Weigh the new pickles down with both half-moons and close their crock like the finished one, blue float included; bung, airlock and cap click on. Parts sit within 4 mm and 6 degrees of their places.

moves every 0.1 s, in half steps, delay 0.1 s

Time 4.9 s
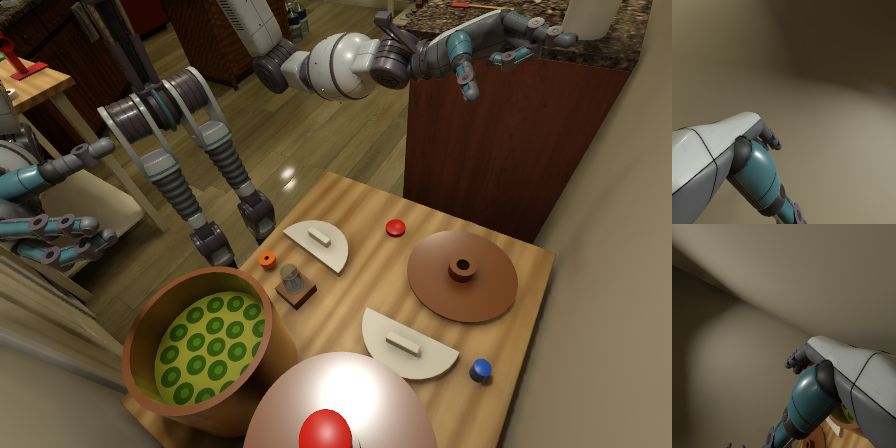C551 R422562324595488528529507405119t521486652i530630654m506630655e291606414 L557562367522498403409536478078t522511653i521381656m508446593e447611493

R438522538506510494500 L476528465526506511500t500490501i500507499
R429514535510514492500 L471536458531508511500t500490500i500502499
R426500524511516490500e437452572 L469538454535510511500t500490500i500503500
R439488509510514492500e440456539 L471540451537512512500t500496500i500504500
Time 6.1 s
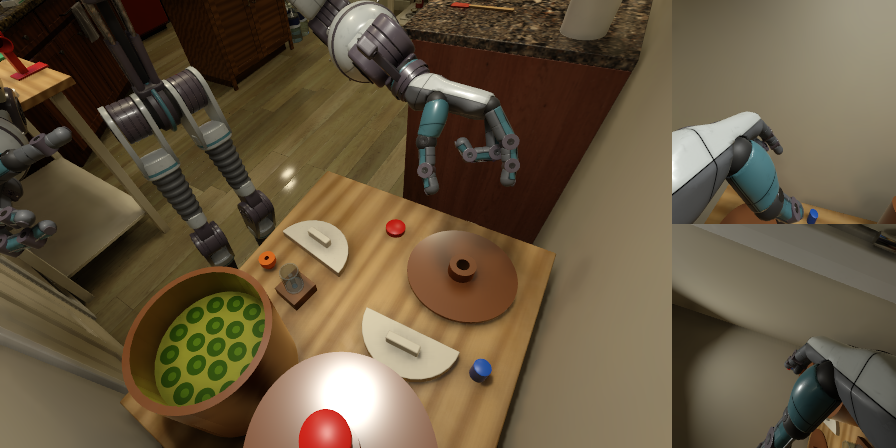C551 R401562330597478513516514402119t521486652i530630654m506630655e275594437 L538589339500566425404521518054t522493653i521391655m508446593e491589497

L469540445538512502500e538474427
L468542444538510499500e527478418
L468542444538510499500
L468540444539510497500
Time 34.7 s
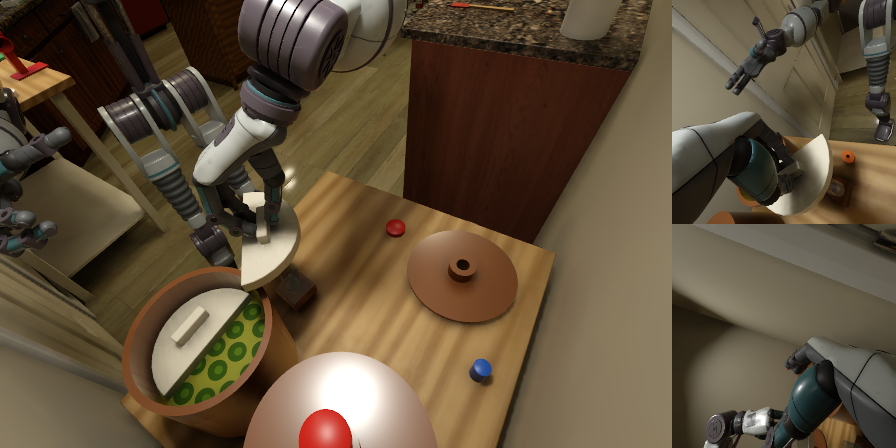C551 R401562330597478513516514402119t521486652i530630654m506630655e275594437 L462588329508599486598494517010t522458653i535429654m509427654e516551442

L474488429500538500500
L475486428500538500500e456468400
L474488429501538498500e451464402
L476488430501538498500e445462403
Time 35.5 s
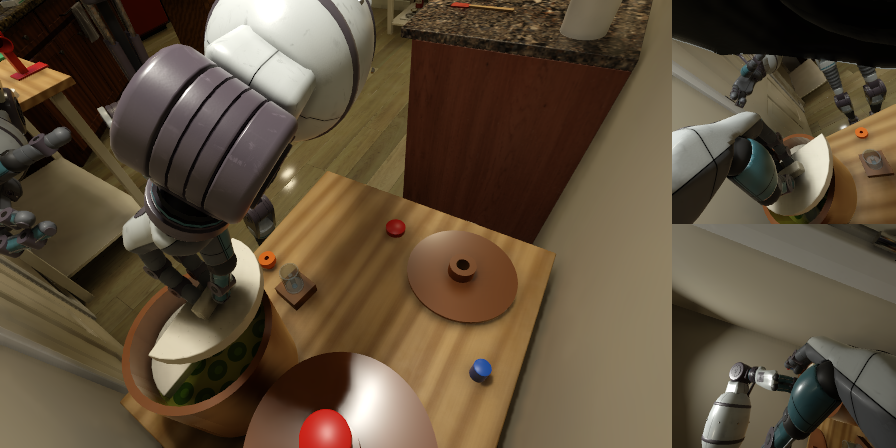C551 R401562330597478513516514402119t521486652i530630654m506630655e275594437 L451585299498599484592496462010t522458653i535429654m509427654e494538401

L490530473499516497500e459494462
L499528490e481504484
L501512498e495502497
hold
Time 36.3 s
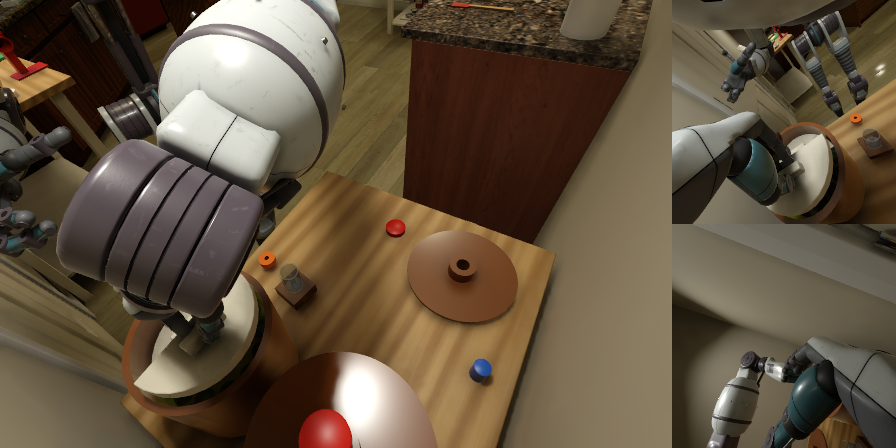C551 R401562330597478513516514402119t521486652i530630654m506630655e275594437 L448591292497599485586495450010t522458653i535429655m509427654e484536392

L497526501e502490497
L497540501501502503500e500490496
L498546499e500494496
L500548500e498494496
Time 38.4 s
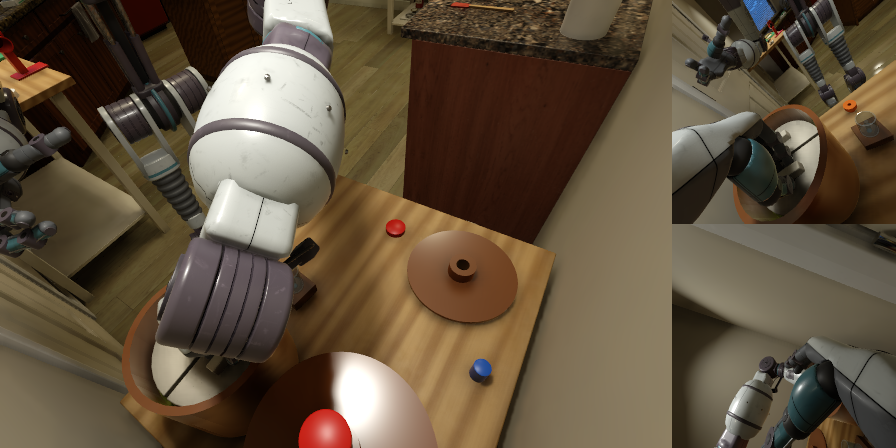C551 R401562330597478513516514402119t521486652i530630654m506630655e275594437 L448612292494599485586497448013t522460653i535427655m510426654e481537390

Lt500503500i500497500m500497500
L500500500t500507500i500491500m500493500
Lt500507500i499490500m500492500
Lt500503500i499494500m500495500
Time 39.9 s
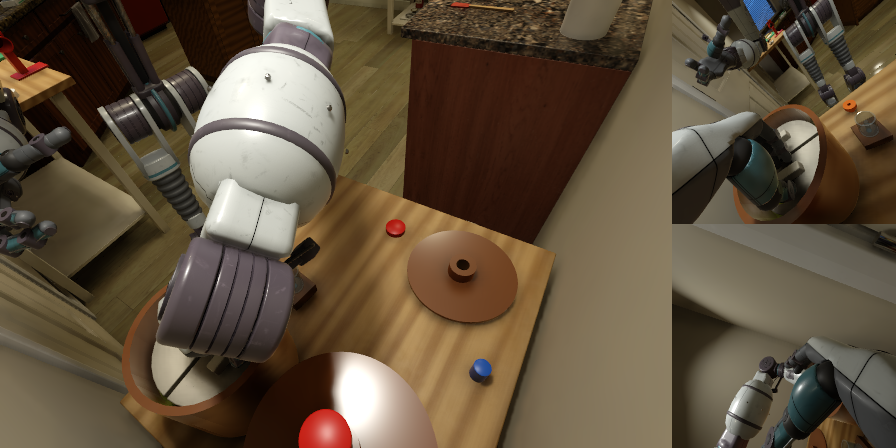C551 R401562330597478513516514402119t521486652i530630654m506630655e275594437 L448612292495599485586497448029t522467653i534417655m510417654e481536390

L500446500
L502432501
L500424500e522462501
L500422500e521460500
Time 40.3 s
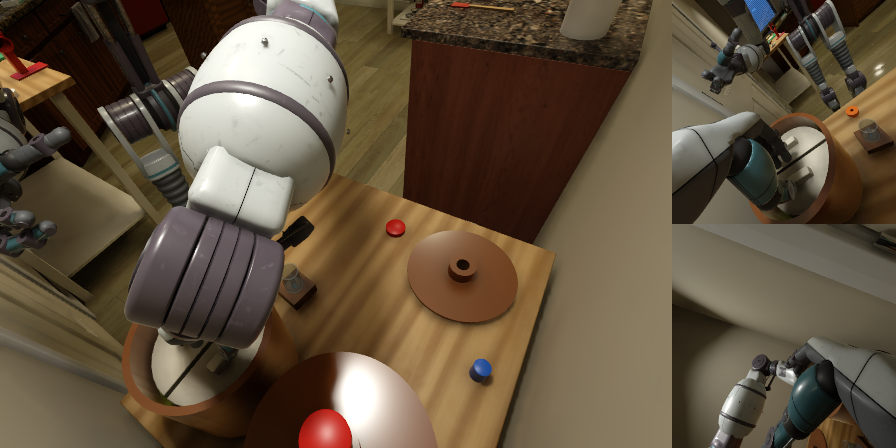C551 R401562330597478513516514402119t521486652i530630654m506630655e275594437 L448601292495599485586497448029t522467653i534417655m510417654e484533391

L501432498e514466499
L500452500e509478501
L500476500
L500492500
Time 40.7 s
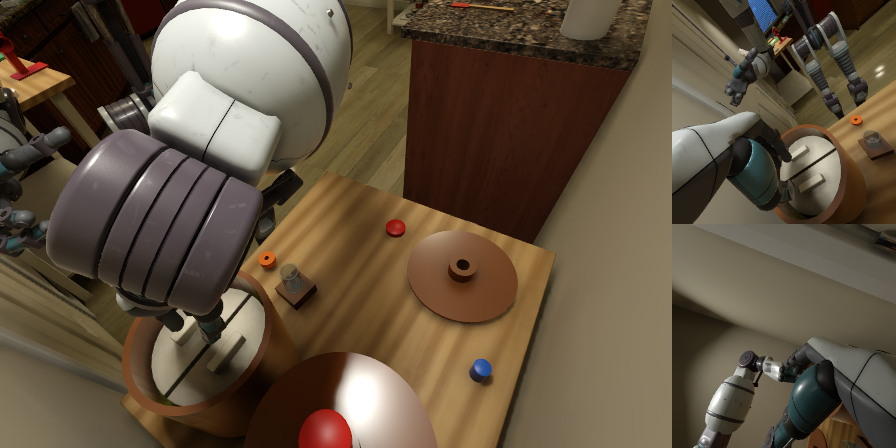C551 R401562330597478513516514402119t521486652i530630654m506630655e275594437 L448588292495599485586497449029t522467653i534417655m510417654e488526391

hold
hold
L510490503499498502500t500502500i500498500m500498500
L523486511497492501500t500506500i500495500m500494500
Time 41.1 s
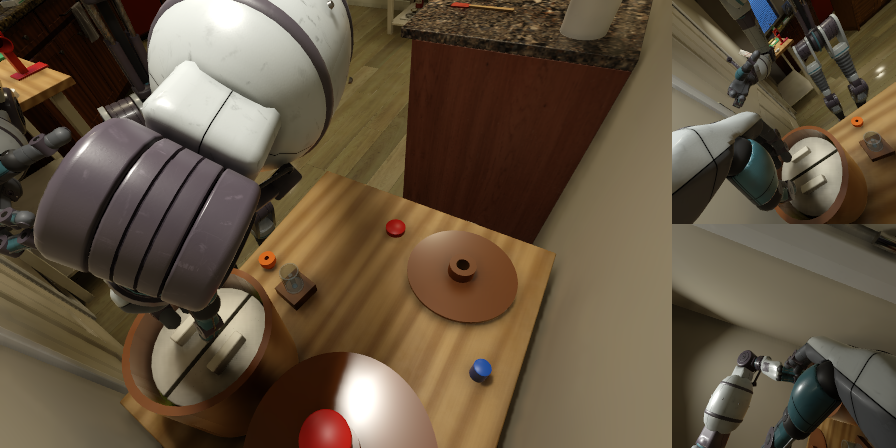C551 R401562330597478513516514402119t521486652i530630654m506630655e275594437 L448587292495599485586497448029t522467653i534417655m510417654e488525391

L550498525496484502500t500509500i500492500m500491500
L571518537495476504500t500511500i500490500m500489500
L587534546494470506500t500511500i500489500m500489500e575528586
L593536547493468505500t500511500i500489500m499489500
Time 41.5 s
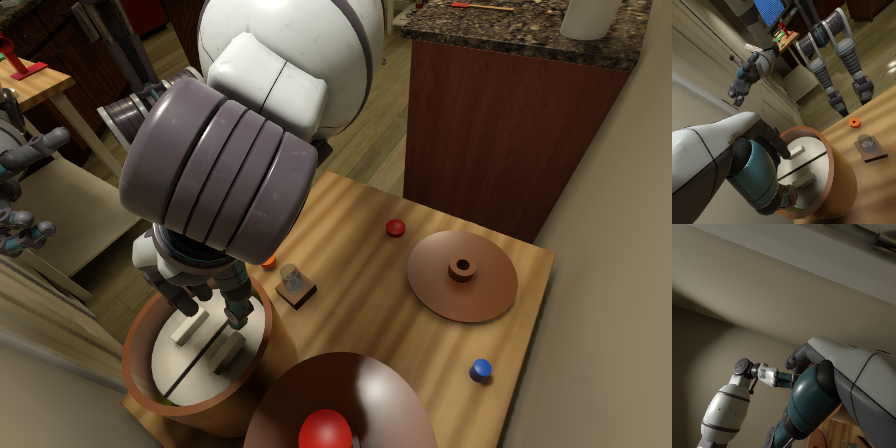C551 R401562330597478513516514402119t521486652i530630654m506630655e274594437 L457587296495598482591497458046t522475653i534409655m510408654e497528399

L595536548492470502500t500509500i500492500
L590542548494470503500i500495500m500496500
L588542547492468502500m500498500e551528592
L588544547492468502500e546522592
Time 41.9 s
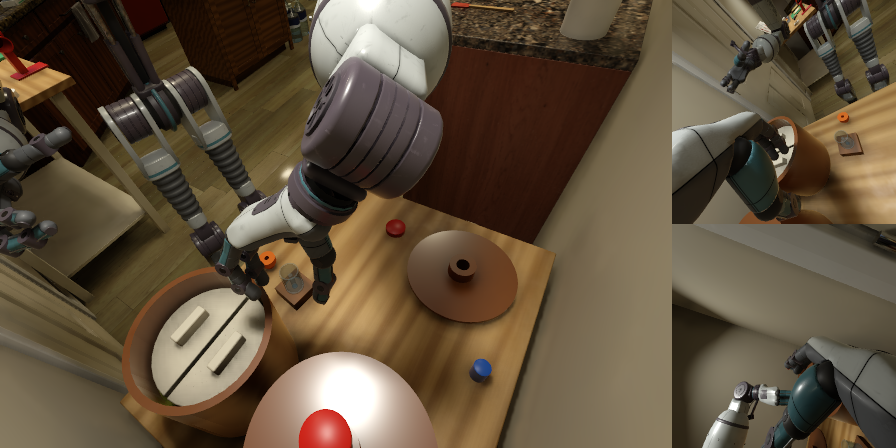C551 R401562330597478513516514402119t521486652i530630654m506630655e275594437 L476595306497597477598498479068t521487653i534398655m509398654e510534418

L590544548492470502500e539522588
L588546547493470500500e532526584
L588546544493470500500e528524583
L588544544491470499500e523522580
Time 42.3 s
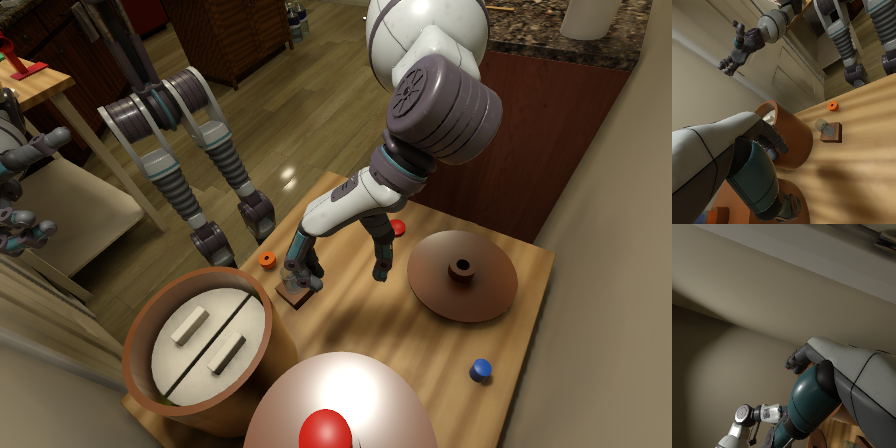C551 R401562330597478513516514402119t521486652i530630654m506630655e274594437 L495604315502596471600498502070t522488653i534397655m509397654e519539437

L588546547491470499500e518520580
L588546547491470499500e514520575
L587548546494470499500e511520572
L587548546492470498500e509518568
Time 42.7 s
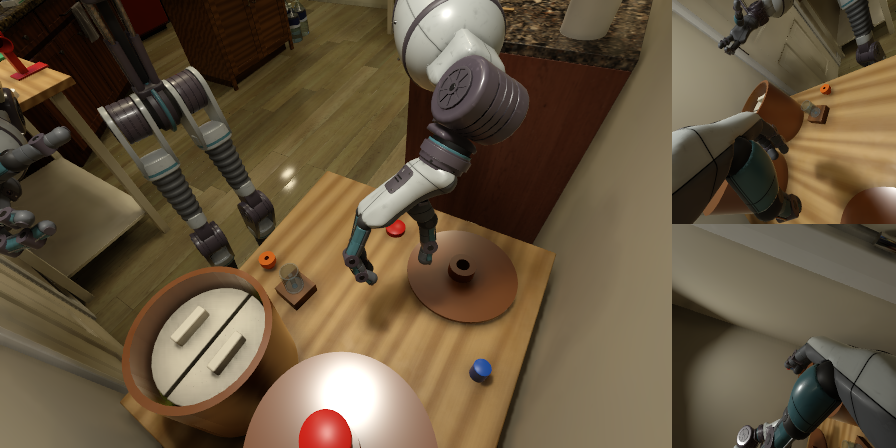C551 R401562330597478513516514402119t521486652i530630654m506630655e274594437 L514613324509594467597499524070t522488653i534397655m509397654e523543453

L588546544492470498500
L588544544492468498500
L581550543493470496500
L572554540493474496500
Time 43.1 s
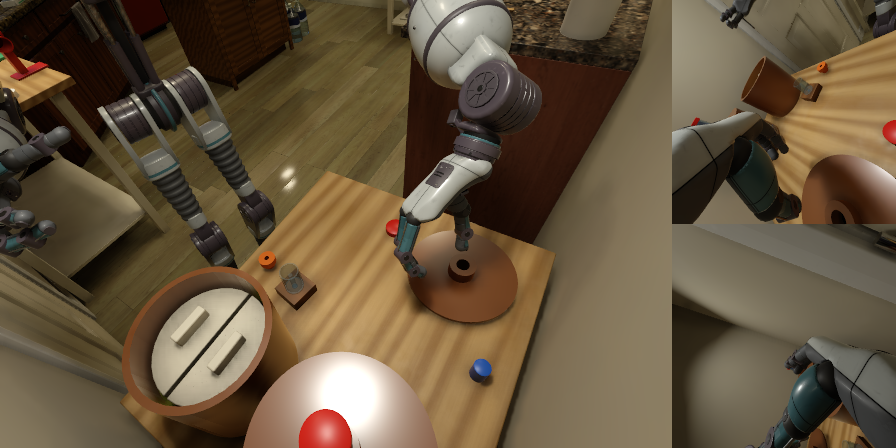C551 R401562330597478513516514402119t521486652i530630654m506630655e275594437 L533623333517592466589500545070t522488653i534397655m509397654e524547466

L556550528495482497500e497516526
L532548516497488498500e494514510
L513534505499494497500
L502518501
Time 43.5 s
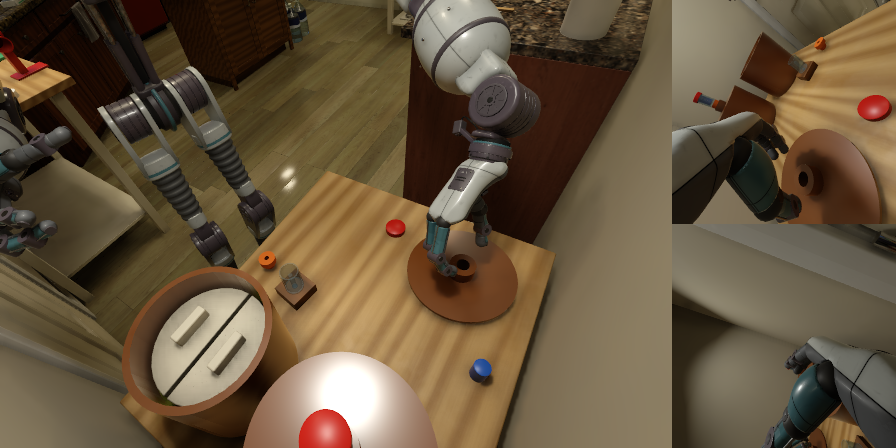C551 R401562330597478513516514402119t521486652i530630654m506630655e274594437 L545634339523591465582501557070t522488653i534397655m509397654e523551471

hold
hold
hold
hold
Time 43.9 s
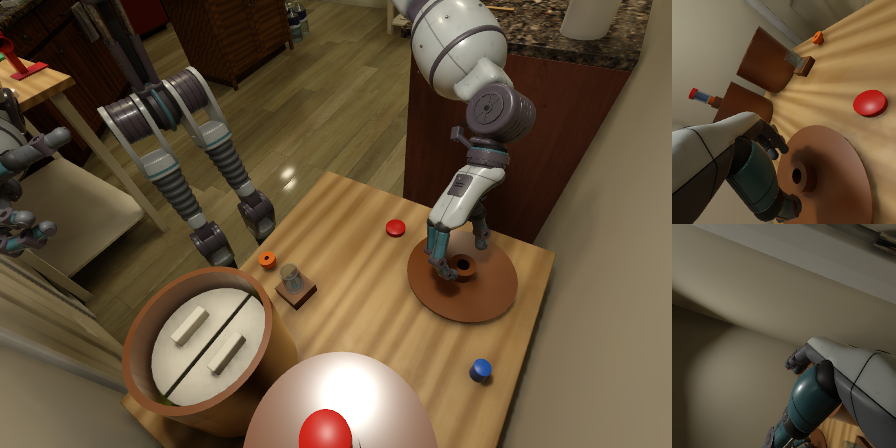C551 R401562330597478513516514402119t521486652i530630654m506630655e275594437 L545636339525591466582500558070t522488653i534397655m509397654e522552471

L502512501
L502524504t500497500i500502500m500502500
L501532505t500494500i500505500m500505500
L501530503
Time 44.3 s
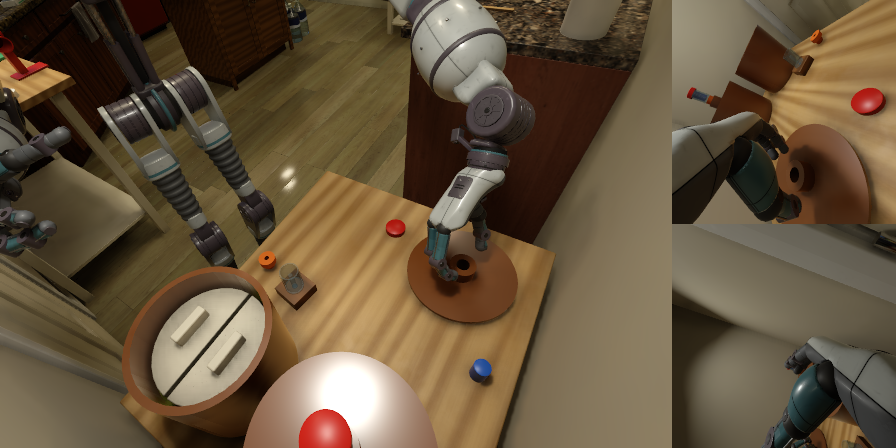C551 R401562330597478513516514402119t521486652i530630654m506630655e275594437 L546638340525591466582500558069t522487653i534397655m509397654e522553471

L502524501t500495500i500505500m500505500
L500520500t500496500i500505500m500505500
L500512500i500505500m500505500
Lt500497500i500505500m500505500
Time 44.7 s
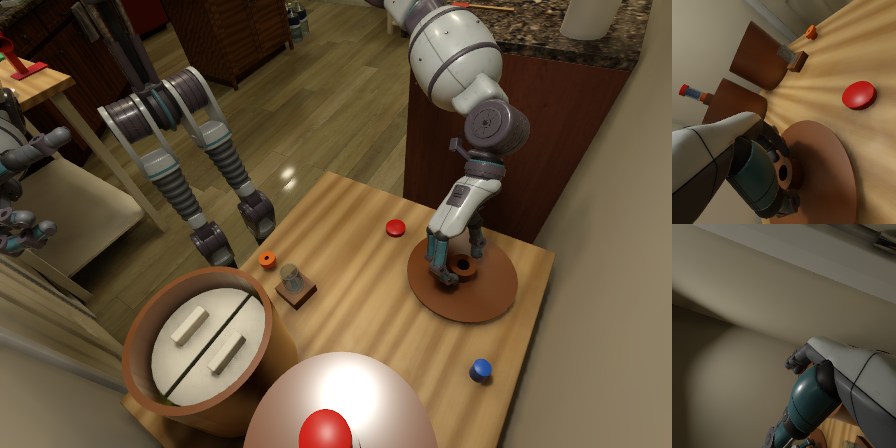C551 R401562330597478513516514402119t521486652i530630654m506630655e275594437 L546644340524591466582500558057t522481653i534404655m509403654e520556470

Lt500497500i500505500m500505500
Lt500496500i500505500m500505500
Li500505500m500505500
Lt499496500i500505500m500499500
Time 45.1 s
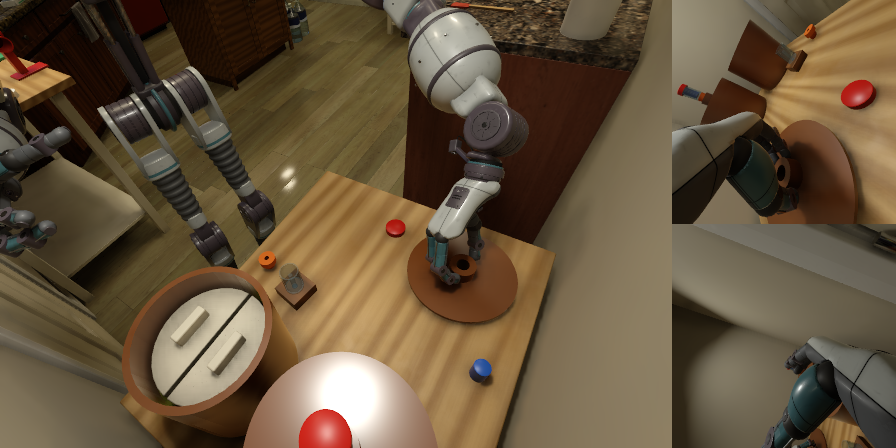C551 R401562330597478513516514402119t521486652i530630654m506630655e275594437 L546644340525591466582500558047t522477653i534410655m509409655e520556469

Li500501500m500499500
Lt500495500i499503499m500504499
Lt501484497i499509498m500510497
Lt502474493i498515496m500515495
Lt502472492i498516496m499515495
Lt502471492i498517496m499517495
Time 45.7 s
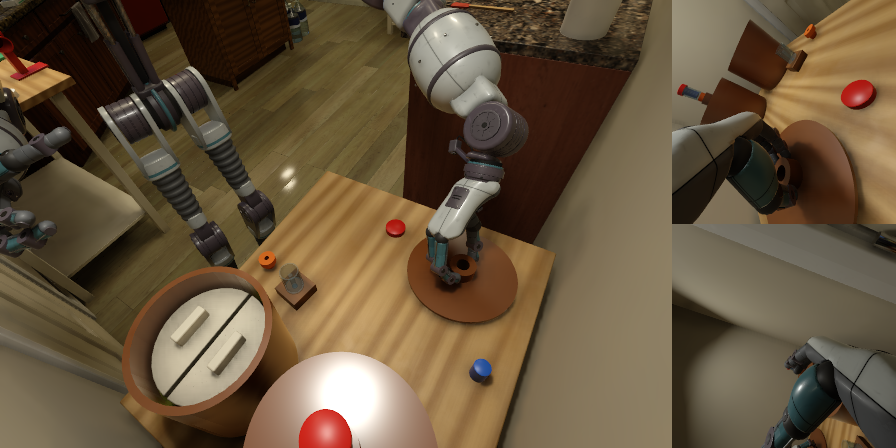C551 R401562330597478513516514402119t521486652i530630654m506630655e275594437 L546644340525591466582500558040t522473653i534413654m509411654e520556469

hold
Lm500516495
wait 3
L500496500
L500488500
L500478500
L498468499
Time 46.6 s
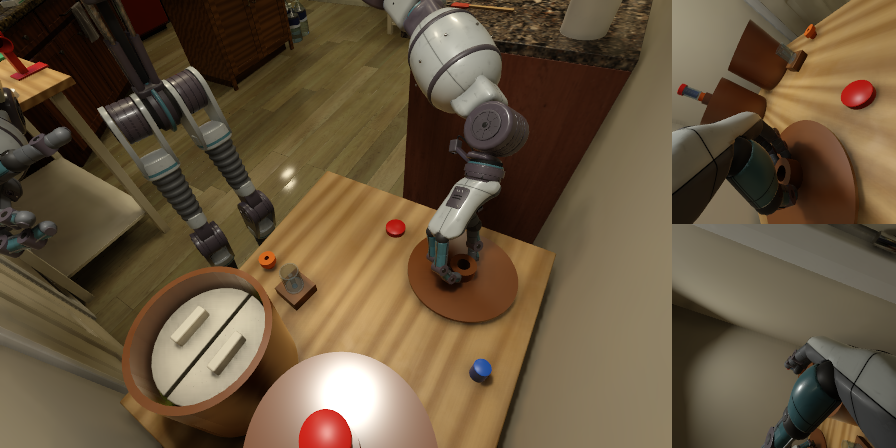C551 R401562330597478513516515402119t521486652i530630654m506630655e275594437 L546644340524591466582500558040t522473653i534413655m509411654e520556470

L498466499
L499468502e511482509
L499474502e510484506
Le505492503
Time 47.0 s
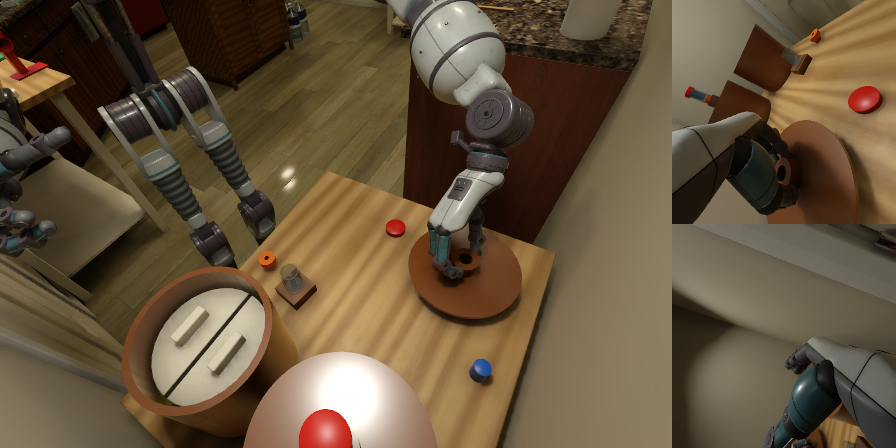C551 R401562330597478513516514402119t521486652i530630654m506630655e275594437 L546639340525591466582500558040t522473653i534413655m509412654e522553471

hold
hold
hold
hold
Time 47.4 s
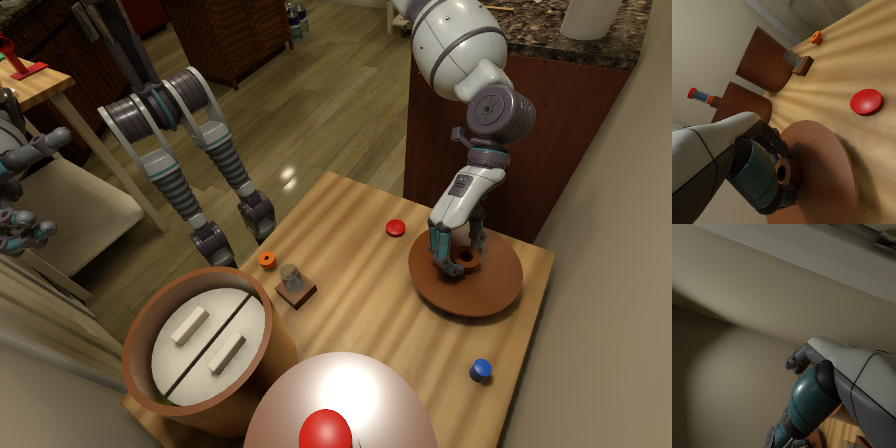C551 R401562330597478513516514402119t521486652i530630654m506630655e275594437 L546637340524591466582500558040t522473653i534413655m509412654e522552472

L499496502
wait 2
L490480497
L479464492
L457446482500502500500
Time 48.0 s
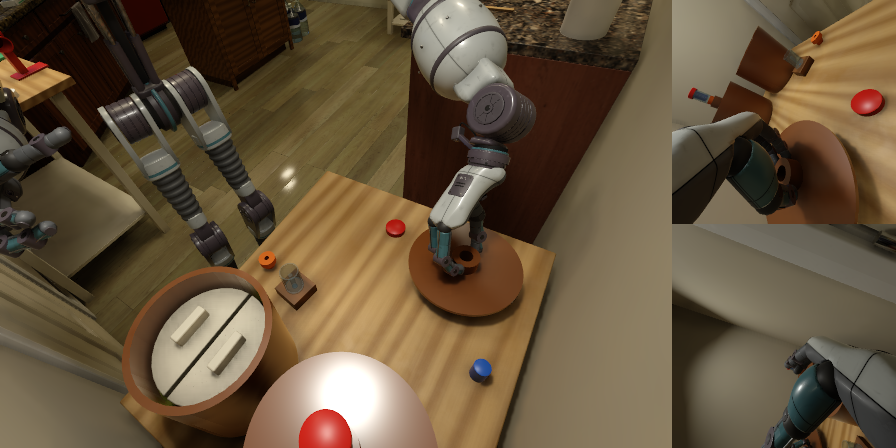C551 R401562330597478513516515402119t521486652i530630654m506630655e275594437 L545636340524591466582500558040t522473653i534413655m509412654e522552472

L439442478e512474503
L425436470500502500500e515470497
L421430468500502500500e514470492
L415434467499504502500e511476485
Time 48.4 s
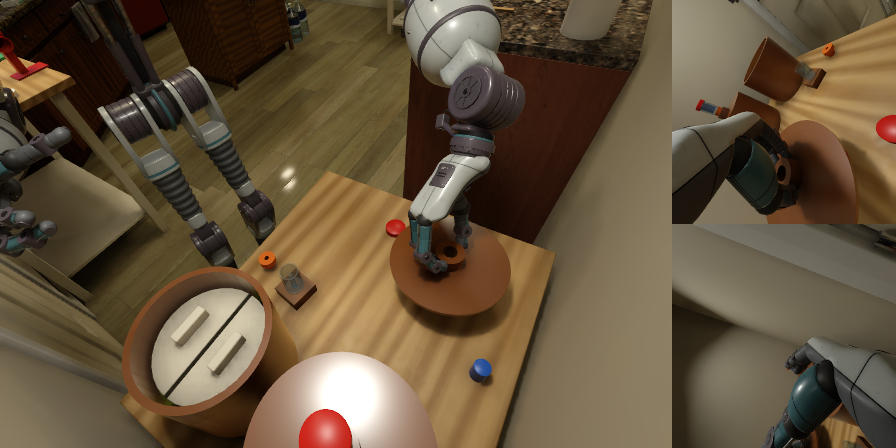C551 R401562330597478513516514402119t521486652i530630654m506630655e275594437 L534624335525591466582499557040t522473653i534414655m509412654e525547473

L418432466e510476483
L418430466500502500500e509476477
L417430468502502501500e507476472
L418430466499504502500e505476468
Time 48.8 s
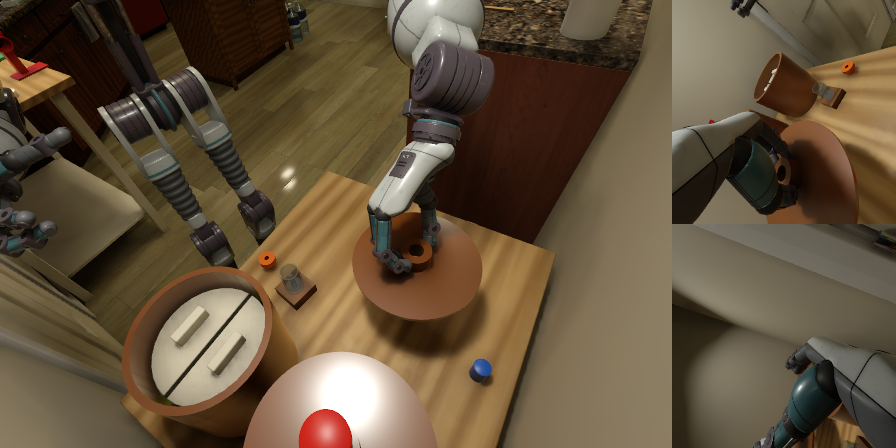C551 R401562330597478513516515402119t521486652i530630654m506630655e275594437 L517611328524591465583499556040t522473653i534414655m509412654e527542469

L418432466499504502500e504476465
L416434465e503478460
L413436466500502500500e498480455
L412444465500504500500e494484450
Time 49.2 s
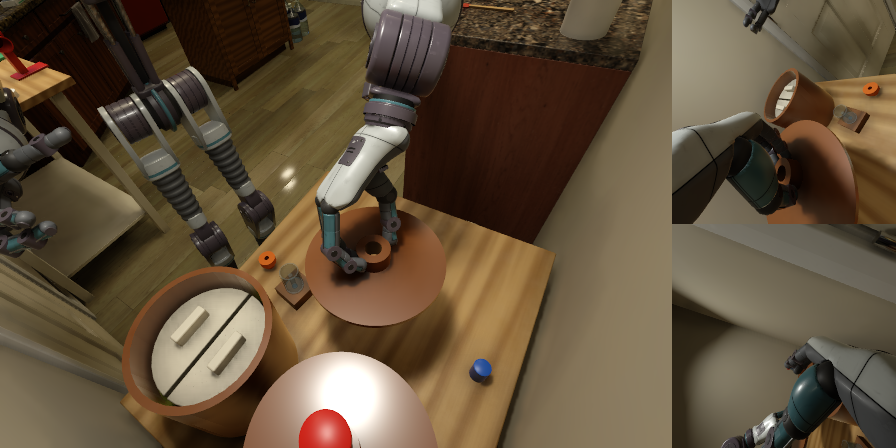C551 R401562330597478513516514402119t521486652i530630654m506630655e275594437 L500598321523591465584499554040t522473653i534414655m509412654e528537462

L408450463e491488444
L404466462502504501500e487494439
L400474460e483498434
L400474458499504502500e478498431
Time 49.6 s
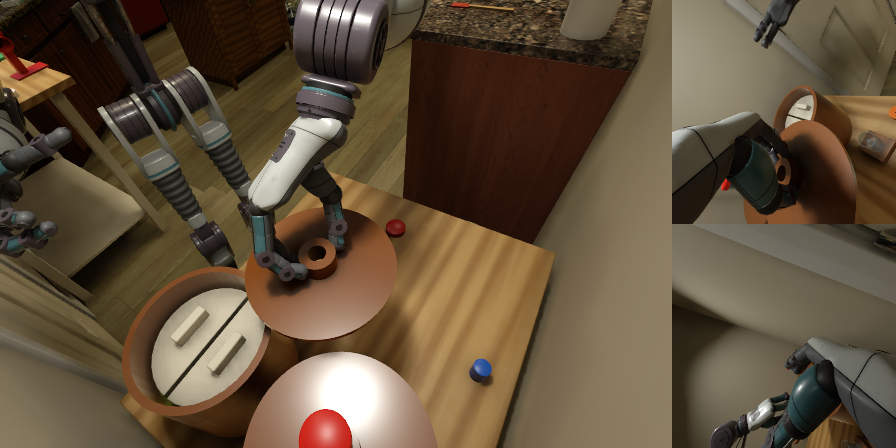C551 R401562330597478513516515402119t521486652i530630654m506630655e275594437 L483589315523591465585499553040t522473653i534414655m509412654e526535451

L399480459e475500432
L400480460500502500500
L400480460500504500500
L402484461
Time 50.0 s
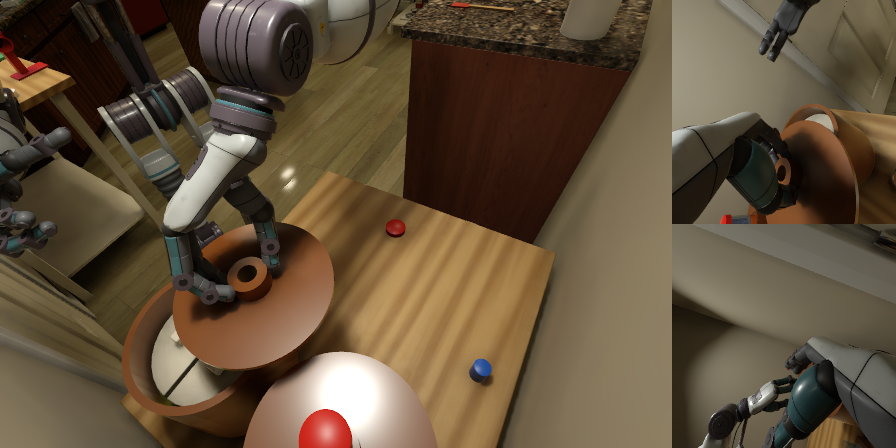C551 R401562330597478513516514402119t521486652i530630654m506630655e275594437 L460585305522591465586499551040t522473653i534414655m509412654e521535436

L408494463
L432510474498502499500
L460522486
L483520497
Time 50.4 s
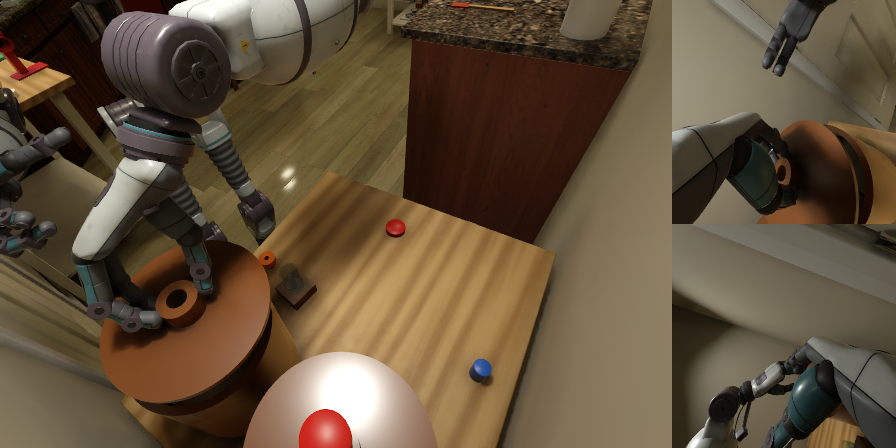C551 R401562330597478513516515402119t521486652i530630654m506630655e275594437 L442584297521591465587499549040t522473653i534414655m509412654e513536423

L496510500
L499504502
L499504502e500496500
L499502502
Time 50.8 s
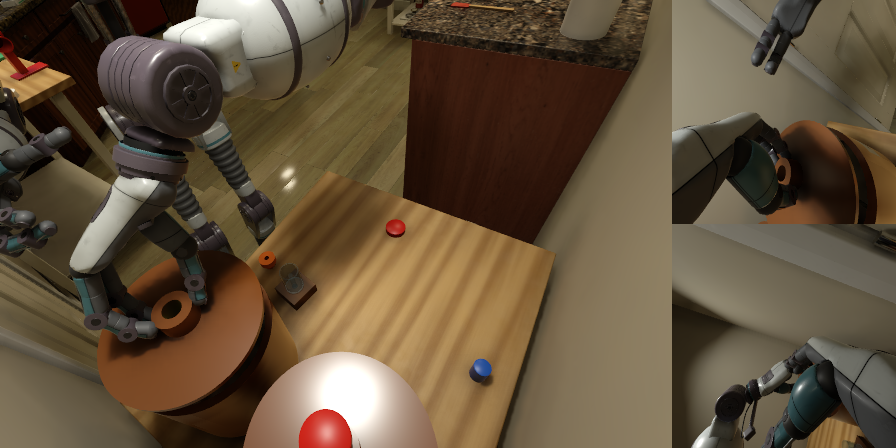C551 R401562330597478513516514402119t521486652i530630654m506630655e275594437 L440588297521591465587499549040t522473653i534414655m509412654e511539422

hold
hold
hold
hold
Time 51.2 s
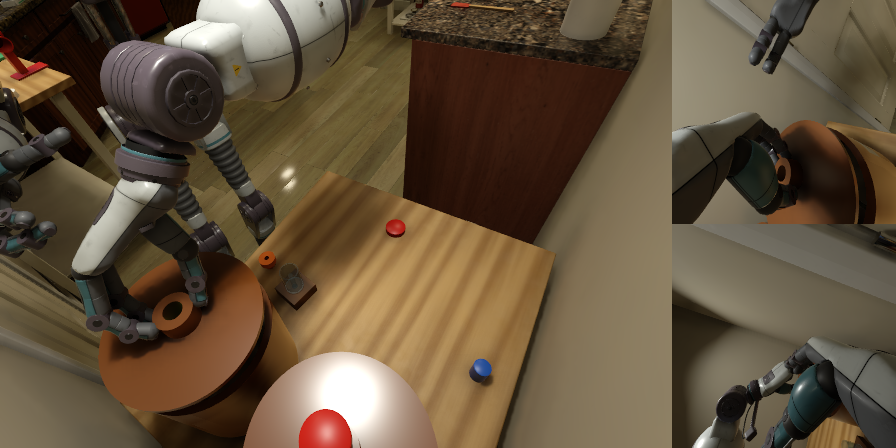C551 R401562330597478513516515402119t521486652i530630654m506630655e275594437 L440589297521591465587499549040t522473653i534414655m509412654e511538422

hold
L499508502
L498520503502500501500
L499530506503500499500
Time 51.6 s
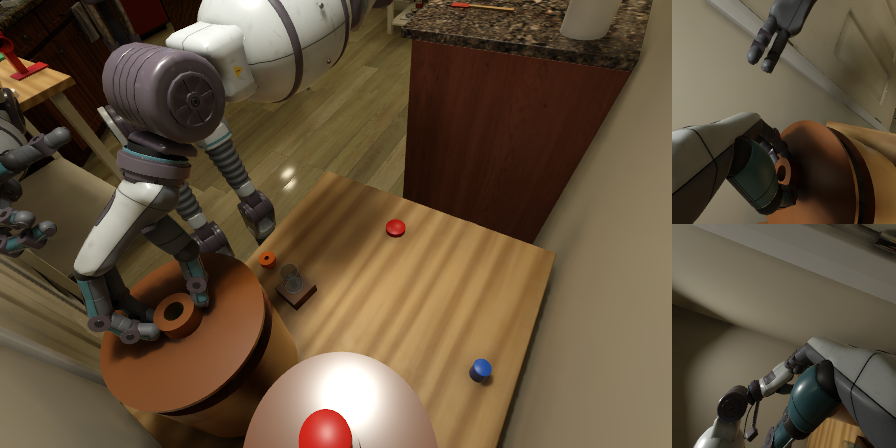C551 R401562330597478513516514402119t521486652i530630654m506630655e275594437 L440590297521591465587499549040t522473653i534414655m509412654e511539423

L500526504
L498522503
L499518502
L499516502
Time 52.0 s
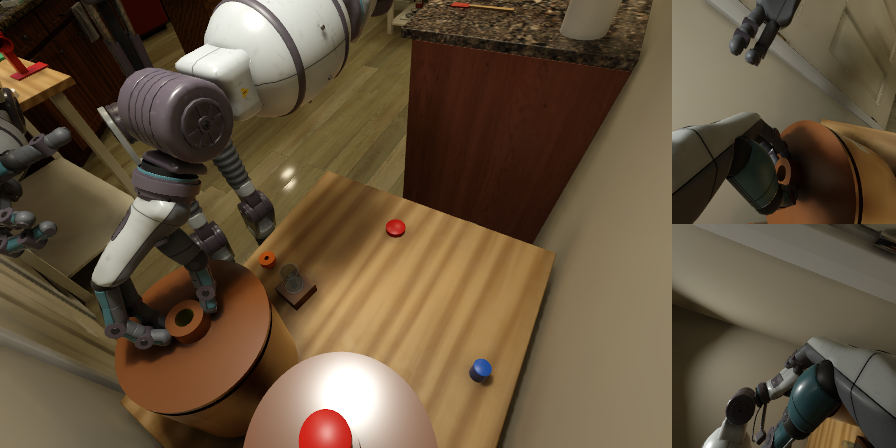C551 R401562330597478513516514402119t521486652i530630654m506630655e275594437 L440597298521591466587498549040t522473653i534414655m509412654e510542423

L499516502
hold
hold
L500504500
